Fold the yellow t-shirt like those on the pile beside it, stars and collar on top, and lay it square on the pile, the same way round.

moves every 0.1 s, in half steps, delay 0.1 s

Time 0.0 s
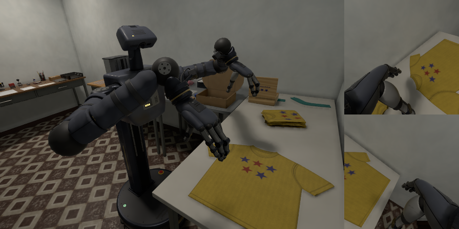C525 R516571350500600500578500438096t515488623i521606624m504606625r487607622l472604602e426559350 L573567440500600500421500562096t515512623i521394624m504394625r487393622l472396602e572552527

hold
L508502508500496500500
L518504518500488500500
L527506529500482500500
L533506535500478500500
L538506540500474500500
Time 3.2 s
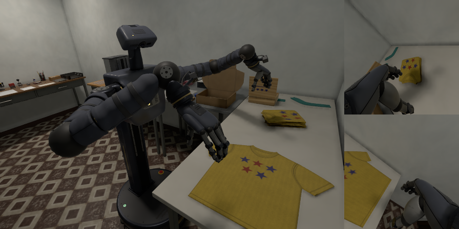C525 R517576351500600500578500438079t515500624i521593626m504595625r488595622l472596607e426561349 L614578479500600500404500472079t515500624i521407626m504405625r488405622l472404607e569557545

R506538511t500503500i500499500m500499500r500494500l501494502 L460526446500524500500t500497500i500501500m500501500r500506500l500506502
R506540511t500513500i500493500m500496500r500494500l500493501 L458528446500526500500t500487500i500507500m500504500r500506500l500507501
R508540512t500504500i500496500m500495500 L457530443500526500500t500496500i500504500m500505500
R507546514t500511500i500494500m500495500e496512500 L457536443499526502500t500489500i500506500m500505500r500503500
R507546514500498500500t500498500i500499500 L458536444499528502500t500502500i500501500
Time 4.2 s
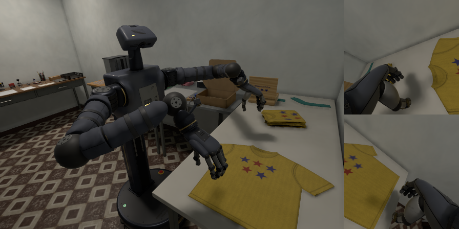C525 R521600357500600500579500438056t515512625i521582626m504583625r488583622l473585609e426572350 L592597451500600500402500521056t515489625i521418626m504417625r488417622l473415609e571564535

R505550509 L468550458497532501500
R505550509 L470550464499532502500
R503550508 L473550465500532500500
R504548506 L476550468500530500500
R503546503 L478550474500528500500
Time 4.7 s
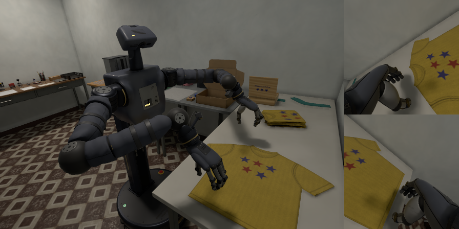C525 R522612360500600500579500438056t515512625i521582626m504583625r488583622l473585609e426577351 L585609441500600500411500547056t515489625i521418626m504417625r488417622l473415609e571570533

R503544503e497510501 L483548478498522499500
R501542503e497508501 L486546481498514499500
R501538503e497514503 L488544486500506500500
R499536502 L490542487500502500500
R501534503 L491540490
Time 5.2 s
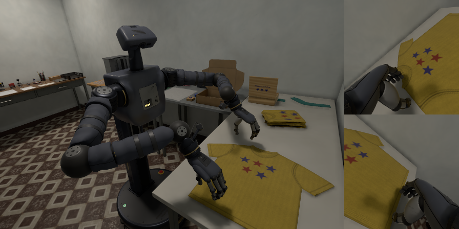C525 R522625361500600500579500439056t515512625i521582626m504583625r488583622l473585609e425582352 L580623435500600500421500561056t515489625i521418626m504417625r488417622l473415609e571576530

R499532502 L494538493
R500526500 L495534496e500508496
R500522500 L497526497
R500514500500498500500 L497514497
R500504500
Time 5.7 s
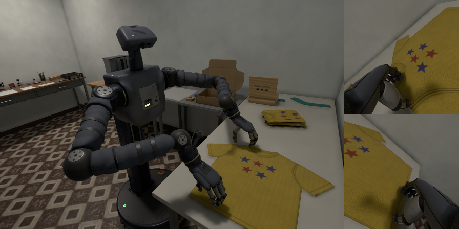C525 R522632361500600500579500438056t515512625i521582626m504583625r488583622l473585609e425584352 L579631433500600500421500561056t515489625i521418626m504417625r488417622l473415609e570579529

L500500500
hold
L500502500
R500504500 L498506499
R500510500 L499510497
R500514500 L497510497
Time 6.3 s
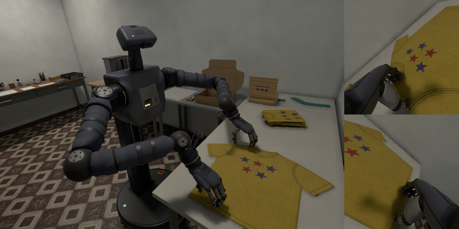C525 R523633361500600500579500439056t515512625i521582626m504583625r488583622l473585609e425585353 L578633433500600500421500561056t515489625i521418626m504417625r488417622l473415609e570580528

R500512500 L497510497
R499510502 L497510497
R499508502 L498508499
L498506499
R500502500 L500506500
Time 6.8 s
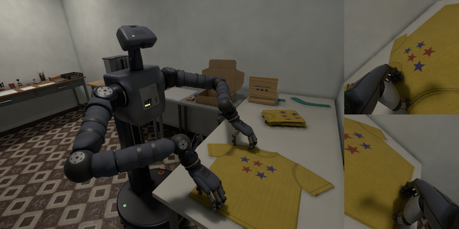C525 R522636361500600500579500439056t515512625i521582626m504583625r488583622l473585609e425586353 L578636432500600500421500561056t515489625i521418626m504417625r488417622l473415609e570581528

R500502500 L500508500
L500508500
R500502500
R500504500 L499504502
R500504500
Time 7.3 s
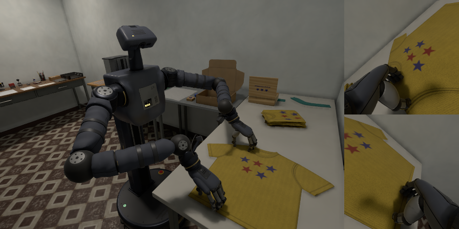C525 R522636361500600500579500439056t515512625i521582626m504583625r488583622l473585609e425586353 L578637432501600500421501561056t515489625i521418626m504417625r488417622l473415609e570582528

R500504500 L500506500
hold
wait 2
R500504500m500499500
R500506500 Li500500499
hold
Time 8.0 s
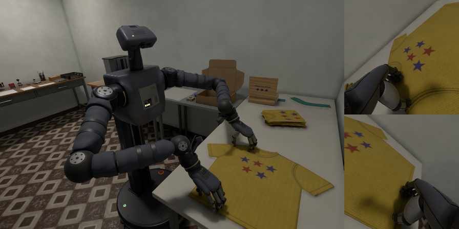C525 R522637361500600500579500439056t515512625i521582626m504583625r488583622l473585609e425587353 L578637432501600500421501561056t515489625i521418625m504418625r488417622l473415609e570582528

R500506500
hold
R500508500
Li500500501
Lt500499499
L500508500
hold
Ri500500499
L499506502
Lt500500501
L500506500
Ri500500501 Lt500500501m499501500
hold
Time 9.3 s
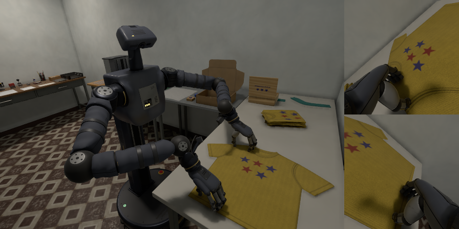C525 R523637361500600500579500439056t515511625i521582625m504582625r488583622l473585609e425587353 L578637432501600500421501561056t515488624i521418626m504417625r488417622l473415609e570582528

Rt500504500i500496501m500496500r500496500l500496500 Lt500496500i500504500m500504500r500504500l500504500
Rt500505500i500495500m500495500r500495500l500495500 Lt500495500m500505500r500505500
Rm500495500r500495500 Li500505500r500505500l500504500
Rt500505500i500495500m500495500r500495500l500495500 Lt500495500i500505500m500505500r500505500l500504500
Ri500495500m500495500r500495500l500495500 L500508500i500505500m500505500r500505500l500504500
Rt500505500i500495500m500495500r500495500l500495500 Lt500496500i500506500m500505500r500505500l500504500
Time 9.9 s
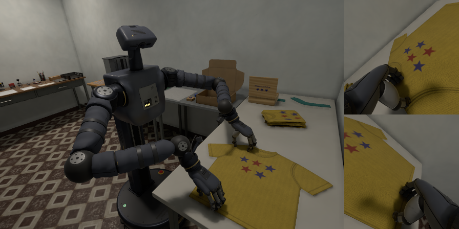C525 R523637361500600500579500439047t515515625i521577626m504577625r488577622l472578609e425587353 L578637432501600500421501561047t515485625i521423626m504423625r488423622l473422609e570582528

R500510500t500505500i500494500m500495500r500495500l500495500 Lt500495500i500506500m500505500r500505500l500504500
Rt500505500i500494500m500495500r500495500l500495500 Li500506500m500505500r500505500l500504500
Rt500505500i500494500m500495500r500495500l500495500 Lt500495500i500506500m500505500r500505500l500505500
Rt500506500i500494500m500495500r500495500l500495500 Lt500495500i500506500m500505500r500505500l500505500
R500508500t500506500i500494500m500495500r500495500l500495500 Lt500494500i500507500m500505500r500505500l500505500
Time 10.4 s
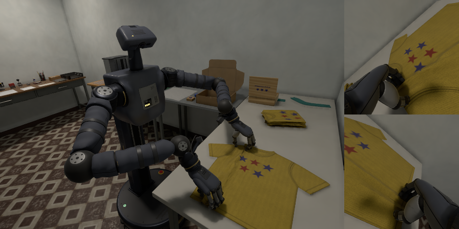C525 R523637361500600500579500439036t514518625i521569626m504569625r488569622l472570609e425587353 L578637432501600499421501561036t515481625i521431626m504431625r488431622l472428609e570582527

Rt501507500i500494500m500495500r500495500l500495500 Lt500494500i500507500m500505500r500505500l500505500
Rt501507500i500493500m500495500r500495500l500495500 Lt500493499i500507499m500505500r500505500l500505500
Rt500507499i500493499m500495500r500494500l500495500 Lt500493499i500507499m500505500r500505500l500505500
Rt500507499i500493499m500495500r500494500l500495500 Lt500494500i500507500m500505500r500505500l500505500
Rt500507500i500494500m500495500r500494500l500494500 Lt500495500m500505500r500505500l500505500
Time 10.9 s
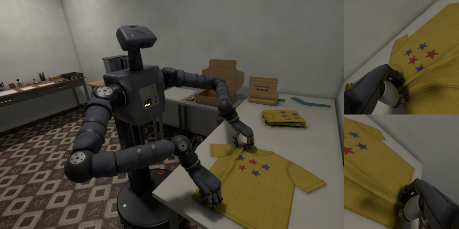C525 R523637361500600500579500439020t515526625i521560625m504561625r488560622l472562609e425587353 L578637432501600499421501561020t515474624i521440625m504439625r488439622l472436609e570582527

Ri500495500m500495500r500494500l500494500 Lt500495500i500506500m500505500r500505500l500506500
Rt500505500i500495500m500495500r500494500l501494500 L499508502t500494500i500507499m500505500r500505500l500506500
Rt500507499i500494499m500495500r500494500l501494500 Lt500494500i500508499m500505500r500505500l500506500
Rt500508499i500494499m500495500r500494500l500494500 Lt500494500i500507499m500505500r500506500l500506500
Rt500508499i500494499m500495500r500495499l500495500 Lt500492499i500507498m500505500r500506500l500506500
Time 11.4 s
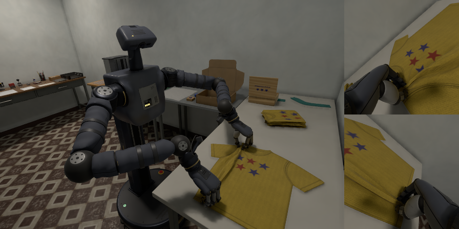C525 R523637361500600500579500439008t515531625i521553626m504555625r488552622l472554609e425587353 L578637432501600499421501561008t515469625i521447626m504445625r488446622l472444609e570582528

Rt500502499m500495500 L502510501t500497499m500506500r500505500l501505500
Rt500502499i500495499m500494500 Lt500497499m500506500
R499510497t501515496i499494498m500497498 Lt501483495i499507497m501503498
Rt503527491i498489495m500495497 L499508502t503471490i498513495m501504496
Rt504537484i498484492m501493495 Lt504463484i498517492m501507495
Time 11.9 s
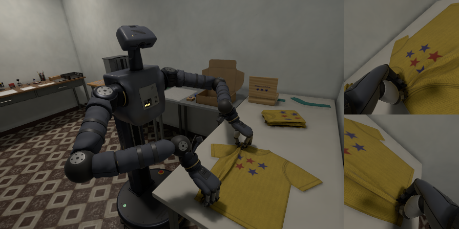C525 R523637361500600500579500439001t515533625i521549625m504549625r488547621l472549609e425587353 L578637432501600500421501561003t515468625i521450625m504450626r488452622l473451610e570582527

hold
hold
L502508501i499519491
Lt504466484
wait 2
R501510498 L502510501i499520491
hold
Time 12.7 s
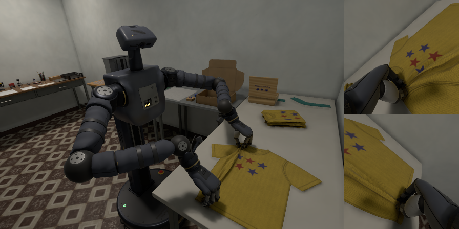C525 R523637361500600500579500439000t515535625i520550626m505551626r488547621l472549609e425587353 L578637432501600499421501561001t515466625i520449626m504449625r488452622l473451610e570582528

hold
hold
Lm501509495
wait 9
L500508500
hold
hold
hold
hold
R502500496 L503502499
R504492495500502500500 L506494496501500503500
R507484494 L509484495t504465484
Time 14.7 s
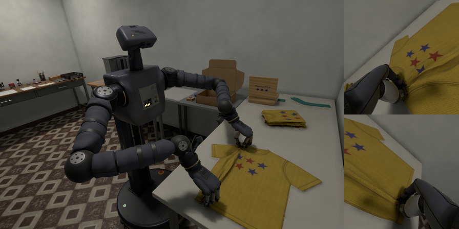C525 R523636361500600500579500439000t515536625i521551626m505551626r488547621l472549609e425587353 L578636432500600500421500561001t515466625i521450626m505449625r488452622l473451610e570582527

R507476494t504533485 L506476496
R505472493 L506472496
R505470493 L507470494
R507470494m500490495 L509470495
R509468495 L509470495
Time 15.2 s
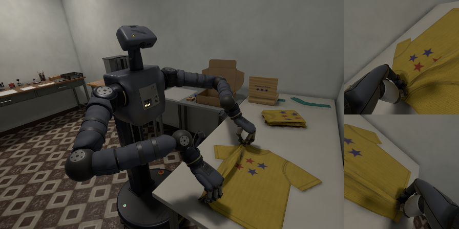C525 R524630359500600500579500438000t515536625i521551626m505551626r488547621l472549609e426585353 L580630430499600500421500561001t515466625i521450626m505449625r488452622l473451610e570580527

R507468494 L509466495
R508466492i498481491 L507464494
R508464492 L509464495
R507462494 L509462495
R507460494 L509460495e504476495
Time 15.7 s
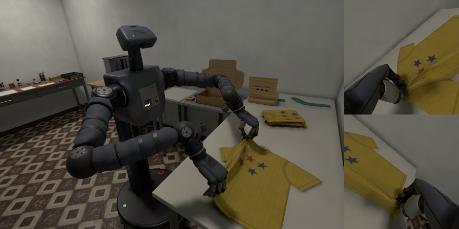C525 R527620357500600500579500438000t516538624i523551626m504550626r488547621l472549609e429581352 L582620429499600500421500561001t515466625i521450626m505449625r488452622l473451610e571575525

R507462494t503532485 L507462494
R503476497 L503476497
hold
hold
hold
hold
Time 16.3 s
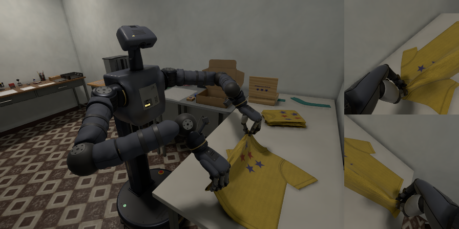C525 R528615356500600500579500438000t516538624i523551626m504550626r488547621l472549609e430579352 L583615428499600500421500561001t515466625i521450626m505449625r488452622l473451610e572572524

hold
R500500500
R503488499 L502488501
R506468496498498499500e508478497 L502468501499498497500
R510452496497496497500 L501452503497496497500
R510450496497494497500 L498450506498496495500
R512454496496492494500 L497452507496494494500
R515454495494492493500 L495454511496492494500
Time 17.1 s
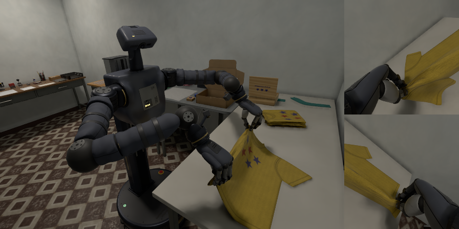C525 R530605356502600498581497441000t516538624i523551626m504550626r488547621l472549609e432574351 L583605429503600498419503559001t515466625i521450626m505449625r488452622l473451610e572568524

R514454497494492493500 L492456514496490494500
R514454497495490491500 L487454516495490491500
R515452500494488489500 L484454517494490489500e501474509
R515452500494488489500 L483454519494488489500e500474506
R514454502494488489500 L483452521494486489500
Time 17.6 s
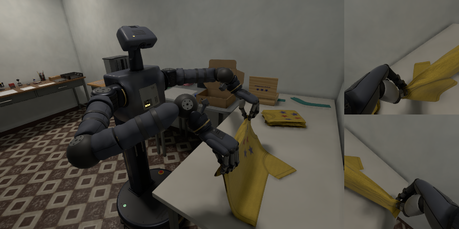C525 R535593355511599493585487449000t516538624i523552626m504551626r488547621l472549609e433571351 L581593432511599494415513551001t515466625i521450626m505449625r488452622l473451610e572563526

R516454502494488489500 L482454523494486489500
R516456504494486489500 L480456522496488490500
R513456505495486487500 L478454521496488490500
R511456505495488487500 L476456520496488488500
R510456506496488488500 L474456522496488488500
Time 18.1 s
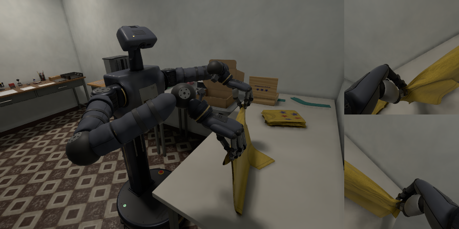C525 R539581355522597490589475461000t516538624i524552626m504551626r488547621l472549609e433568350 L576580438522597490411524539001t515466625i521450626m505449626r488452622l473451610e572558526

R510456506496488490500 L476458520496488490500e499470493
R510458508496488490500 L477458519496488490500e497454497
R507460509496490490500 L477460519498490490500e494448498
R505462509498492490500 L477462519499492491500e492448499
R504462506499492493500 L480462516499492493500e491450501
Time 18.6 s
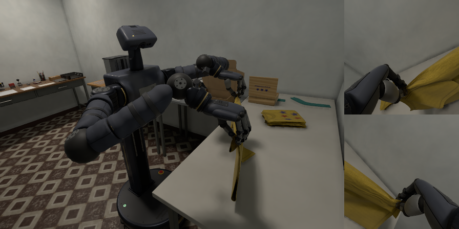C525 R542570357533594489589465471000t517539624i524552626m504551626r488547621l472549609e433566350 L570569443533594489411534529001t515465625i521450626m505448626r488452622l473451610e571547525

R503464508499492493500 L481464514499492493500e489450500
R501466509499494493500 L483466515498494495500m500510495e485450500
R499468508498494495500 L484466513500494496500e485450505
R500468506498496495500 L485468511500496496500e484452506
R500470506500496496500 L488470508500496496500e485456509
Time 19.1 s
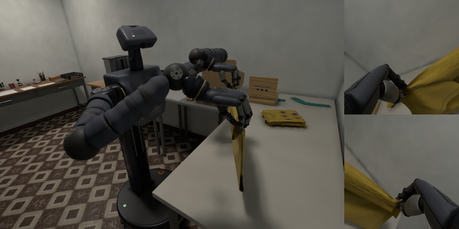C525 R543560360539592490589460477000t517539624i524552626m504551626r488547621l472549609e434563350 L566560447539592490411540523001t514465625i521450626m504448626r488452622l473451610e567534526

R497472507 L490472509e484460508
R495476507 L491474507e485468509
R495476507498498499500 L491476507e488474508
R496478505 L493478506498498499500e488476508
R497484503 L497484503e491482507
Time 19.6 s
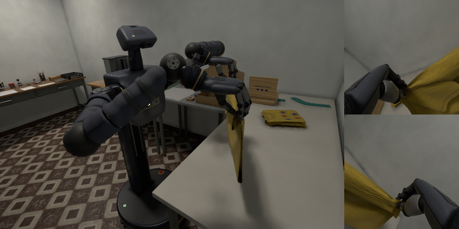C525 R542553361541591490588458479000t517539624i524552626m504551626r488547621l472549609e434560351 L563553449540591490412541522001t514465625i521450626m504448626r488452622l473451610e564525528

L499492502501500498500
hold
L500500500500500500500
hold
hold
hold
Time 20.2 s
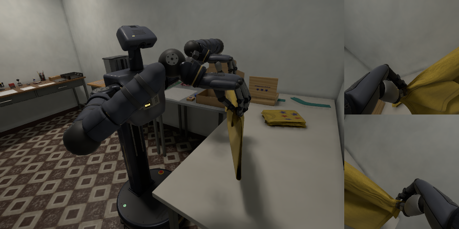C525 R542552361541591490588458479000t517539624i524552626m504551626r488547621l472549609e435560351 L563552449541591490412542521001t514465625i521450626m504448626r488452622l473451610e563524528

hold
hold
R500498500
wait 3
R505502498 L504502500
R512506498 L512506498e497494507
R517508496 L516508498e495492511
R517508496 L519508497e495494511
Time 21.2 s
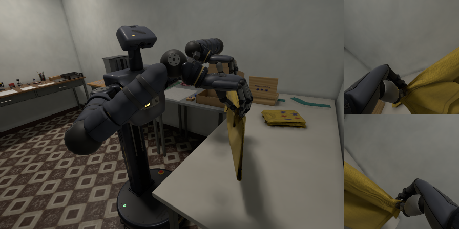C525 R543552361541591490588458479000t517539624i524552626m504551626r488547621l472549609e435560351 L564552449541591490412542521001t514465625i521450626m504448626r488452622l473451610e563524529

R518510494 L519510497e496496509
R519512495 L519510495e496496509
R522512494 L522512494e497498507
R524514495 L524512495e499500508
R526514494 L526512496e502504505
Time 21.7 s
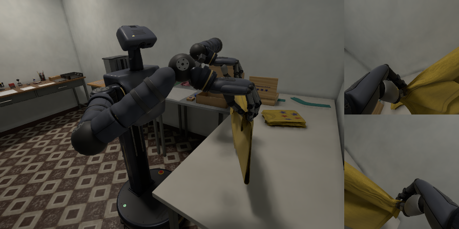C525 R549556359540591490588458479000t517539624i524552626m504551626r488547621l472549609e440561352 L571556447541591490412542521001t514465625i521450626m504448626r488452622l473451610e562523531

R528514494 L528514494
R529516493 L529518493
R531518493 L531520493
R532520492 L531520493
R531524493 L531522493
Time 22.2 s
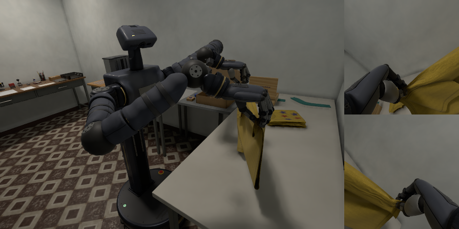C525 R557560358540591490588458479000t517539624i524552626m504551626r488547621l472549609e446563353 L579560445541591490412542521001t514465625i521450626m504448626r488452622l473451610e564527532

R531526493 L533526494
R534528492501500498500 L534528492
R534530490 L534530492
R534532492 L534532492
R534532492e520504508 L533532494
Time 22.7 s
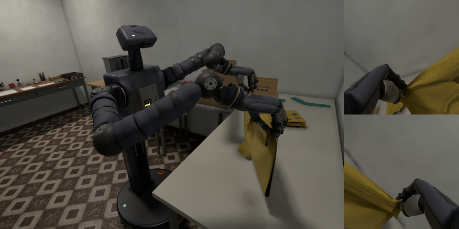C525 R566568355541591490588458479000t517539624i524552626m504551626r488547621l472549609e452567356 L588568443541591491412542521001t514465625i521450626m504448626r488452622l473451610e566532532

R533532494 L533532494
R531528493 L531530493
R531530493 L531530493
R530530491 L531530493
R529528493 L529530493
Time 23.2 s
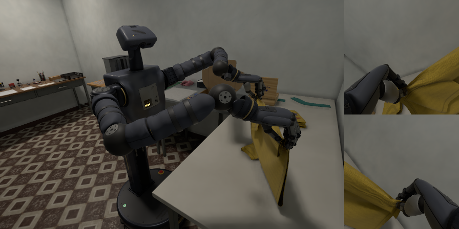C525 R574576354541591490588458479000t517539624i524552626m504551626r488547621l472549609e456568358 L595576442541591491412542521001t514465625i521450626m504448626r488452622l473451610e568536532

R527528492 L526528494
R526528494 L526526494
R525526493 L526526494
R524524495 L524526495
R524524495 L523524497
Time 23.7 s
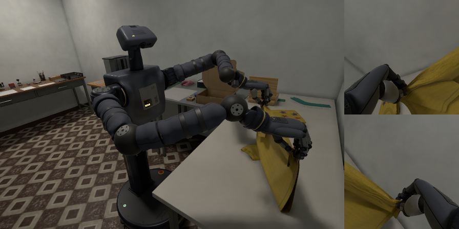C525 R582584351541591490588458479000t517539624i524552626m504551626r488547621l472549609e463571362 L603584440541591491412542521001t514465625i521450626m504448626r488452622l473451610e569541530

R523524497 L521522496
R519522495 L519520495
R518520494 L518520494
R516518494 L517518496
R516516498 L516516498e501502498
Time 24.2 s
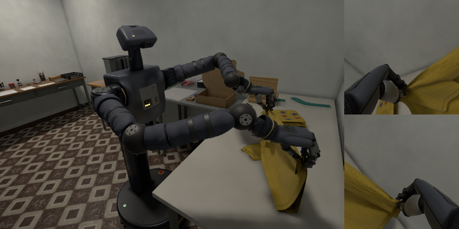C525 R587589350541591490588458479000t517539624i524552626m504551626r488547621l472549609e467573365 L608589438541591490412542521001t514465625i521450626m504448626r488452622l473451610e570544529

R514514497 L514516497
R512512498 L512512498
R507508499 L507508499
hold
hold
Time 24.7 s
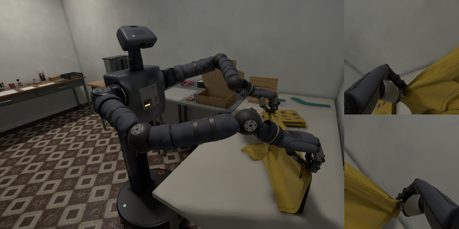C525 R590593350541591490588458479000t517539624i524552626m504551626r488547621l472549609e471574368 L611593438541591490412542521001t514465625i521450626m504448626r488452622l473451610e570545528

hold
hold
hold
hold
hold
